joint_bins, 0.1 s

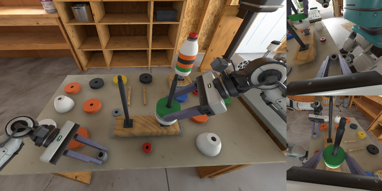R joints 39 51 -29 125 -90 77 -21, 406 -94 159, 16 70 -69, 97 -23 0, 88. L joints -9 48 -2 118 -78 86 -76, 279 163 24, -16 -82 -56, -98 19 0, 35. Torso joints 279. Base. Head 0 46. Camera 150 0 489, 69 0 -72, 0 -100 0

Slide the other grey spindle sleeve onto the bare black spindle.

126 128 128 128 127 126 126 218 128 128 128 128 128 128 128 31 128 128 128 128 128 128
